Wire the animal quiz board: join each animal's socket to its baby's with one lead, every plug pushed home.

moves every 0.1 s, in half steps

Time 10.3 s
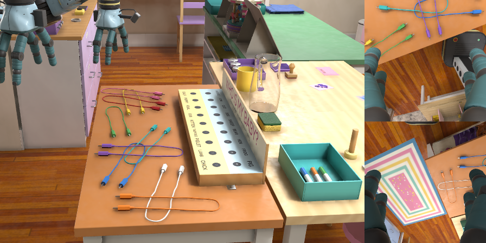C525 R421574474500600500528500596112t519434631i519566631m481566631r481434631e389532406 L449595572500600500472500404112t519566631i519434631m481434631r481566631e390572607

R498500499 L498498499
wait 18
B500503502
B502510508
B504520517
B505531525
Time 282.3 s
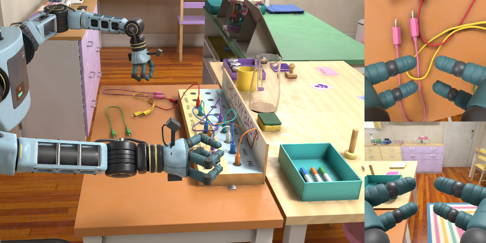C525 R526617460599500510510500401019t519482609i519518609m481518609r481482609e399599434 L466655678520598495477500403018t519517609i519483608m481483608r481517608e379595685

L554558515496490476500t500497499i500505498m500505498r500495498
L554558517496490476500t500499500i500501500m500501500r500499500
L552558515496490476500t500497499i500505498m500505498r500495498
L536556509497492482500t500499500i500501500m500501500r500499500
L518554506t500497499i500505498m500504498r500496498
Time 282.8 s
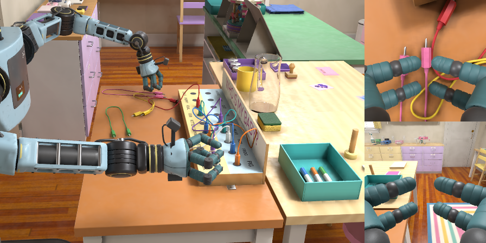C525 R526617460599500510510500401019t519482609i519518609m481518609r481482609e399599434 L477667680534594494483500401010t519514608i519488607m481488607r481512607e384597683

L504544501t500500501i500498502m500498502r500502502
L500532500t500502501i500495502m500496502r500504502
L499518498
L503510495t500504501i500495501m500495501r500505501
L505508495m500494502r500506502
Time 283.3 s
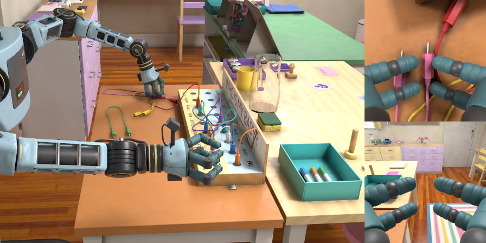C525 R526616460599500510510500401019t519482609i519518609m481518609r481482609e399599434 L478673680537593494484500401015t519516609i519484609m481486607r481513607e385598683

L511506493m500494503r500506503
L519506493m500494504r500507504
L527506493
L533508493m500495505r500506505
L533508493m500495505r500506505
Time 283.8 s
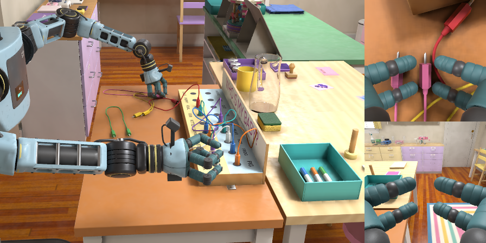C525 R526616460599500510510500401019t519482609i519518609m481518609r481482609e399599435 L481673679536593494484500401019t519517609i519483609m481483607r481517607e389598682

L526510495
Lt500495500i500505500m500501504r500499504
Lm500503502r500497502
L502512501t500495500i500505500m500503502r500497502
Lt500495500i500505500m500504501r500496501
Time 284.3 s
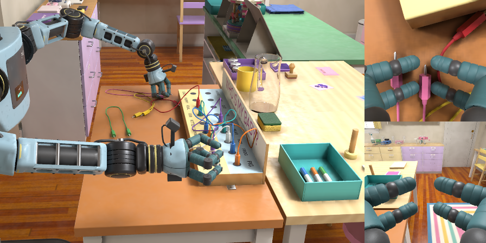C525 R526617460599500510510500401019t519482609i519518609m481518609r481482609e399599435 L485673678536593494484500401010t519513609i519487609m481485608r481514608e393598680

Lt500495500i500505500m500504502r500497502
Lt500495500i500505500m500498502r500502502
Lt500495500i500505500
Lt500495500i500505500
Lt500495500i500505500r500502502
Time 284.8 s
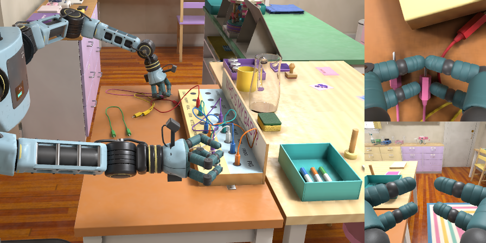C525 R526617460599500510510500401019t519482609i519518609m481518609r481482609e399599435 L485673678536593494484500401000t519507609i519493609m481487607r481513607e393598680

Lt500494499i500505499
Li500506499
L499508502t500498498i500503498m500498502
L499506502t500496496i500506495m500501501r500499501
Li500507494m500503500r500497500
L499504502t500495496
L499502502
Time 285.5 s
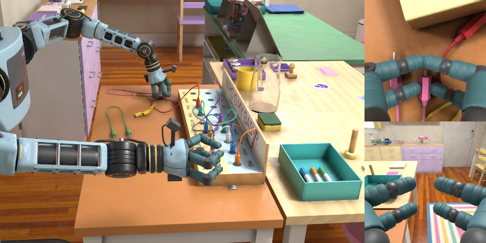C525 R526617460599500510510500401019t519482609i519518609m481518609r481482609e399599435 L485673678536593494484500401000t519504610i519493611m481487606r481513606e393598680

L498498501r500498500
L498490501m500502500
L498482501
L498482501
hold
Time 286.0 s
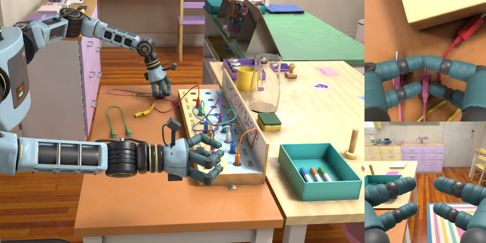C525 R526617460599500510510500401019t519482609i519518609m481518609r481482609e399599434 L485671678536593494484500401000t519504610i519493611m481489607r481512607e392597681

Li500507495r500499500
Lt500495496i500508494m500502499r500498499
Lt500498498i500505497m500499501r500501501
Lt500499498i500504497
L492498500
L482498501500502500500t500499498
L468496502500506500500t500499498i500503497
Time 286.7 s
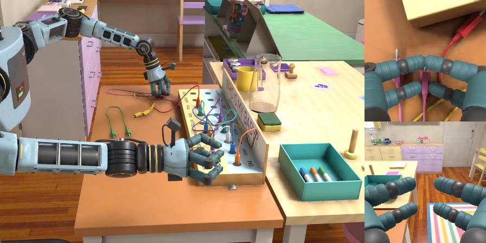C525 R526617460599500510510500401019t519482609i519518609m481518609r481482609e399599434 L485670678537593494484500401000t519506610i519494610m481488608r481512607e391597681

L455496504500508500500
L445496504500508500500
L438498506500508500500
L435498505500510500500i500502498
L434500507500510500500t500499499
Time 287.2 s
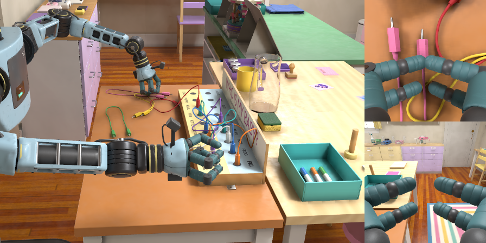C525 R526616460599500510510500401019t519482609i519518609m481518609r481482609e399599434 L473670680536593492478500402000t519506609i519494609m481488608r481512607e380599685

L438500506498510501500
L443500505498508501500
L455502504498506501500i500502498
L468506502500506500500t500499499
L480510501
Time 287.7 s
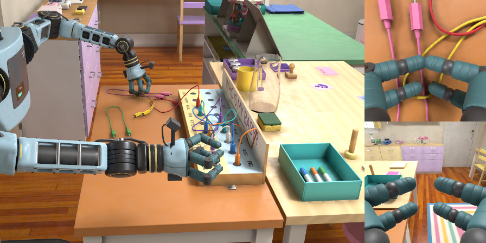C525 R526616460599500510510500401019t519482609i519518609m481518609r481482609e399599434 L463671681536593490473500404000t519506609i519493609m481488608r481512608e369601686

L489514499
L494512500t500501499i500500499m500499500
Lt500506500i500494500m500497501r500503501
Lt500512500i500489500m500495501r500505501
Lt500512500i500488500m500495501
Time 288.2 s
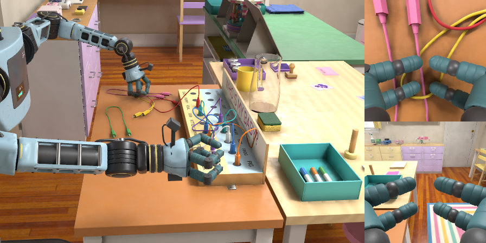C525 R526616460599500510510500401019t519482609i519518609m481518609r481482609e399599435 L462672681536593490472500404011t519514609i519487609m481485608r481514608e368601686

Lt500508500m500496501r500505502
Lt500503500i500496500m500497501r500504502
L500490500m500497501r500504502
L500472500t500499500
L505448497502500506500
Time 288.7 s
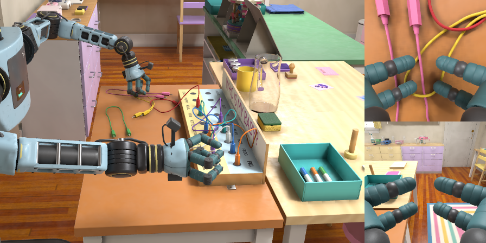C525 R526617460599500510510500401019t519482609i519518609m481518609r481482609e399599435 L462670681536593490472500404021t519519609i519481609m481482609r481519610e368601686

L516430492504500515500i500501500m500501500r500499500
L529420486507500525500t500499500m500501500e568464490
L537418482509500533500
L533430483510500528500
L518454489
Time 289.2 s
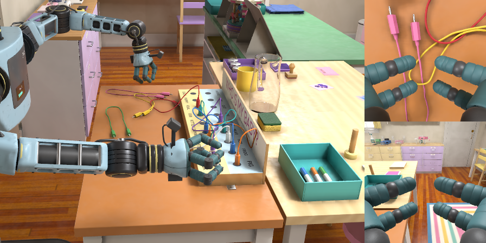C525 R526617460599500510510500401019t519482609i519518609m481518609r481482609e399599435 L468655678519598494472500404019t519518609i519482609m481482609r481518610e379595684

hold
hold
hold
hold
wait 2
L515518502497496490500t500499500i500501500m500502500r500498499
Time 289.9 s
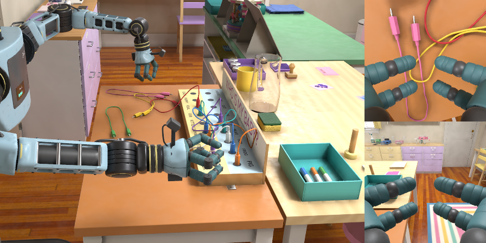C525 R526617460599500510510500401019t519482609i519518609m481518609r481482609e399599434 L468654678517598495472500404019t519518609i519482609m481482609r481518610e382594684

L530538504495492481500t500497499i500505498m500505498r500495497
L543554505493488473500t500499500i500502499m500502499r500498499
L545558507494488469500t500497498i500505497m500505497r500494497
L545558507494486469500t500500501i500500501m500499501r500501501
L543558507494488469500
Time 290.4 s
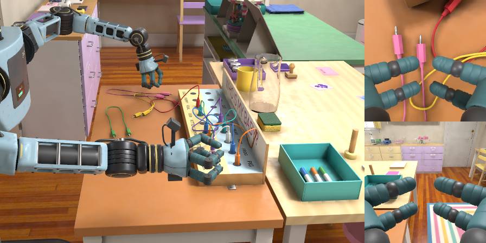C525 R526617460599500510510500401019t519482609i519518609m481518609r481482609e399599434 L475662678531595493478500402013t519515608i519486607m481486607r481513607e383597684

L530554504496492476500
L517550502i500499501
L504538501
L500528500
hold
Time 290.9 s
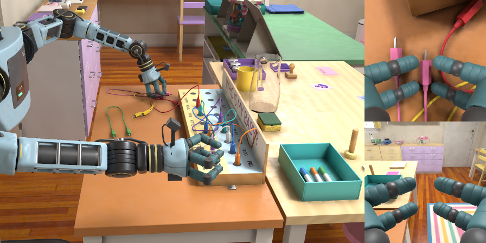C525 R526616460599500510510500401019t519482609i519518609m481518609r481482609e399599434 L481672679543590493482500402015t519516609i519485609m481485608r481515608e384599683

hold
Lt500495500i500505501m500504502r500497502
Li500505500m500503502r500497502
Lt500495500i500505500m500503502
Lt500495500i500505500m500503502r500497502
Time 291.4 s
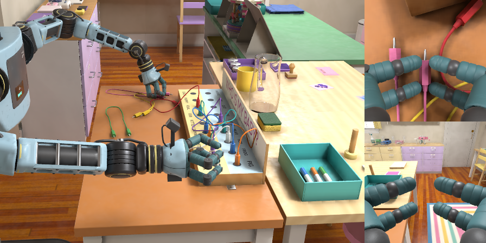C525 R526617460599500510510500401019t519482609i519518609m481518609r481482609e399599435 L481672679543590493482501402007t519512609i519488609m481488607r481512607e385599683

Lt500495500i500505500m500503502r500497502
Lt500495500i500505500m500503502r500497502
Lt500499500i500501500m500498502r500502502
Lt500499498i500502498m500501500r500499500
Li500501498m500500501r500500501
L497508503i500503497m500501500r500499500
L497506503t500499499m500502500
L497504503t500500499i500501499m500500501r500500501
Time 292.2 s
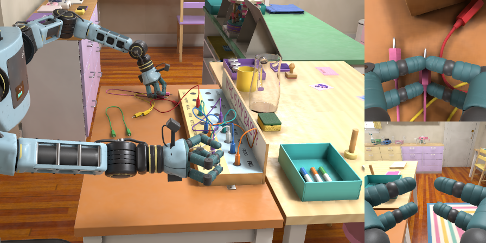C525 R526617460599500510510500401019t519482609i519518609m481518609r481482609e399599435 L481672679543590493482501402000t519507608i519494608m481490606r481510606e385599683

Lt500499500
L496502501t500499500
L496496501t500499500
L496486501
L498482501r500500501
L498482501m500501500r500499500
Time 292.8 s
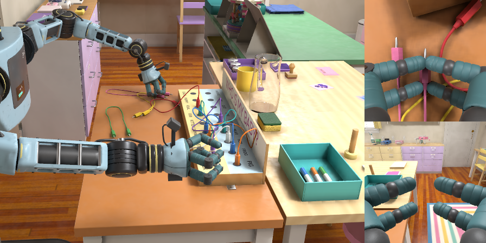C525 R526617460599500510510500401019t519482609i519518609m481518609r481482609e399599434 L481671679543590493483500402000t519507608i519493608m481490607r481510608e384599684

Lm500501500r500499500
hold
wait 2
L490498501
L480496501500502500500
L464494503500504500500
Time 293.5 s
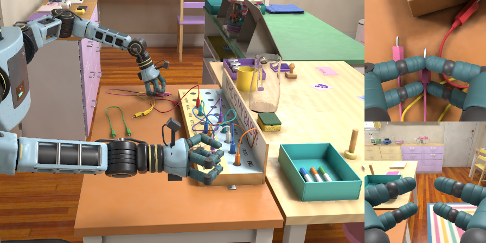C525 R526617460599500510510500401019t519482609i519518609m481518609r481482609e399599434 L480670679543590493482500402000t519507608i519493608m481490608r481510608e382599684

L452494505500508500500
L442496507498508501500
L438498508498510501500
L436500507498510501500
L436500507500510500500
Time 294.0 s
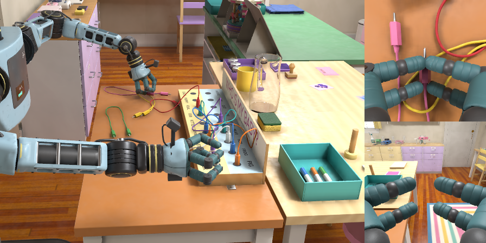C525 R526616460599500510510500401019t519482609i519518609m481518609r481482609e399599434 L469669681542590490477500403000t519507608i519493608m481490608r481510608e371601686

L438500506500508500500
L446502506500508500500
L456504506t500497498i500505497m500504497r500496497
L468508504t500495496i500508494m500508495r500492495
L482506501500502500500t500494496i500509494m500508494r500492494
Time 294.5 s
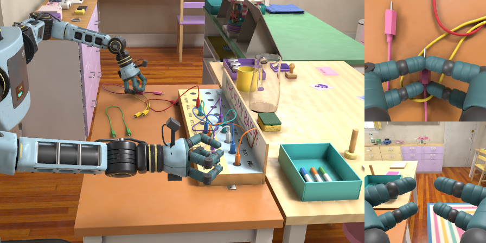C525 R526616460599500510510500401019t519482609i519518609m481518609r481482609e399599435 L459670682542590488472500404000t519506608i519494608m481490608r481509608e361603686

Lm500508495r500492495
L496500499500502500500
hold
hold
Lr500492494
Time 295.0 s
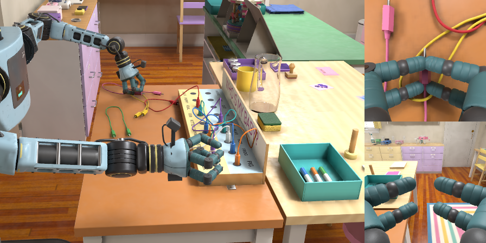C525 R526617460599500510510500401019t519482609i519518609m481518609r481482609e399599435 L457670682542590488471500404000t519506607i519495607m481491608r481509608e360603686

L498498499500508500500
L495498495500522500500
L492498494500534500500
L492500492500542500500
L490502492500544500500
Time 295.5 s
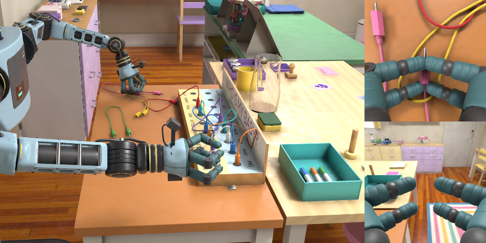C525 R526616460599500510510500401019t519482609i519518609m481518609r481482609e399599435 L456670681539590480454500411000t519505607i519495607m481491608r481509608e360603686

L489506490498544501500
L490508492498536501500
L495510495
L496508499500510500500t500496497i500506495m500507495r500493495
Lt500502500i500500499m500502498r500498498
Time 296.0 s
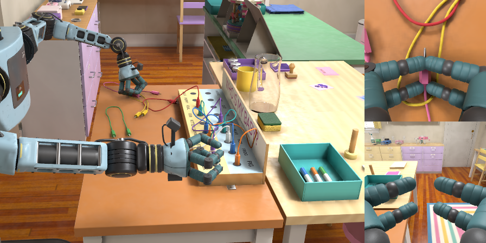C525 R526616460599500510510500401019t519482609i519518609m481518609r481482609e399599435 L455672680534590473438500422000t519506607i519495607m481491608r481509608e363602686

L498502501t500508501i500493501m500496500r500504500
Lt500510501i500490501m500494501r500507501
Lm500493502r500507502
Lt500504501m500493502r500507502
Li500498501m500494503
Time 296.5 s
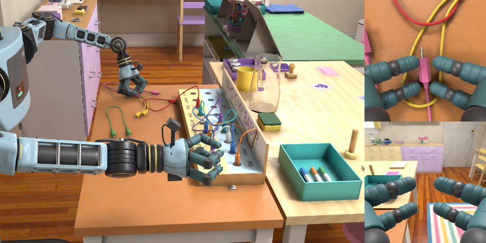C525 R526617460599500510510500401019t519482609i519518609m481518609r481482609e399599435 L455672680534590473438500422014t519516609i519485609m481486608r481514608e363602686

Lm500495502r500505502
L500494500m500495502
L500480500m500496503r500504503
L505464495503496503500t500502500i500498500m500494503r500505503
L511450487507486513500m500499501r500501501
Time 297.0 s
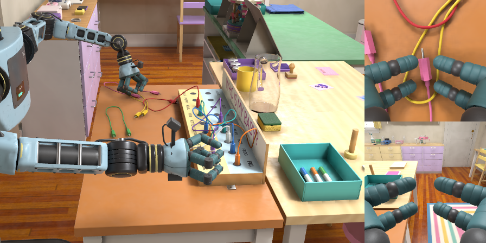C525 R526617460599500510510500401019t519482609i519518609m481518609r481482609e399599435 L456669680533591474439500421016t519517609i519484609m481480610r481520611e363602686

L519444478512476522500m500501499r500499499
L526442474515470527500
L529442476518466528500m500502499
Re502502499 L529442476518466528500r500499499e571466494
L523452479516472523500
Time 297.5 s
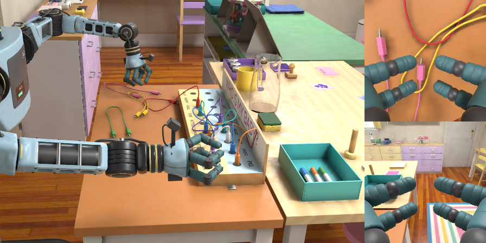C525 R526617460599500510510500401019t519482609i519518609m481518609r481482609e399599435 L461658675520597489457499410019t519518609i519483609m481482609r481518609e372599686

L513468486510482514500
hold
hold
hold
hold
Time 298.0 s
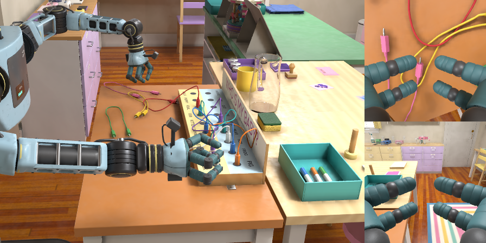C525 R526616460599500510510500401019t519482609i519518609m481518609r481482609e399599434 L462655674516599494462500408019t519518609i519483609m481482609r481518609e377596685

L499466498501482504500
L500436494500464506500
L502428483501444510500
L502446470499434511500
L504472453501428510500
